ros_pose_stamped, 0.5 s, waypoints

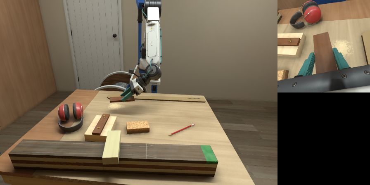R 127 -651 88, -74 -20 -64, -26 97 0, 49. Camera 306 -1501 508, -10 91 -41, 99 11 1
pose: {position: {x: 0.1271, y: -0.6506, z: 0.0885}, orientation: {x: 0.119, y: -0.897, z: 0.056, w: 0.422}}
gripper: {position: 0.0488}

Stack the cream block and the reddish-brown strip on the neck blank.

pose: {position: {x: 0.1408, y: -0.7326, z: 0.1567}, orientation: {x: 0.355, y: -0.812, z: 0.184, w: 0.425}}
gripper: {position: 0.0389}
